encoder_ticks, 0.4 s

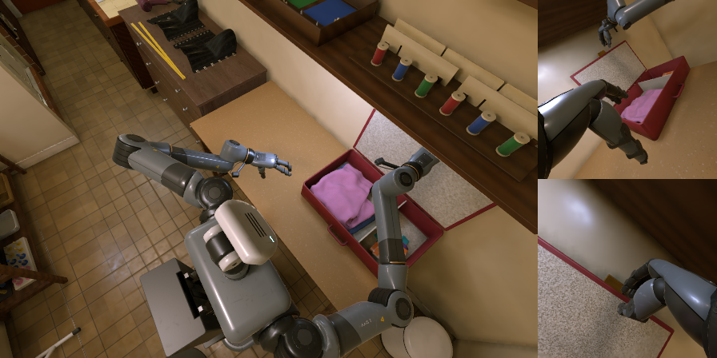R joints 66 28 -54 80 -6 -55 74, 778 14 474, 72 7 -69, 69 7 73, 20, tips 17 28 124, 25 65 125, 6 65 125, -13 40 66. L joints 92 144 -148 138 -1 19 54, 361 314 252, 33 -26 -90, -76 49 -42, 96, tips 17 13 122, 29 -106 123, 6 -107 125, -13 -41 67. Torso joints 738. Base. Camera 57 -132 1218, 24 40 -88, 86 -51 0
2804,2370,1432,2964,1982,1425,2886,20,17,28,124,25,65,125,6,65,125,-13,40,66,3100,3684,369,3622,2037,2262,2666,96,17,13,122,29,-106,123,6,-107,125,-13,-41,67,738,0,0,2048

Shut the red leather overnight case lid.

2801,2374,1433,2977,1981,1416,2885,19,17,29,124,25,65,125,6,65,125,-13,40,66,3092,3693,372,3628,2032,2266,2664,96,17,13,122,29,-106,124,6,-107,125,-13,-41,67,738,0,0,2047
